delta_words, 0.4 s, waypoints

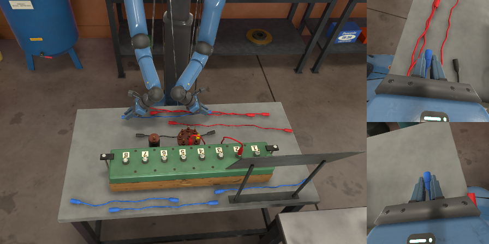R -241 1172 936, -70 71 -6, -9 0 100, 18. L 180 1170 983, 70 71 11, 15 -1 -99, 17. Base. Camera 2038, 4 79 61, 100 -5 0

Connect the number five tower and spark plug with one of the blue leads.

R right 21 up 79 near 6 tipnear 2 cw 5 tipright 7 close 18 L right 7 up 59 near 19 tipnear 11 cw 9 tipleft 10 close 17 B500500500
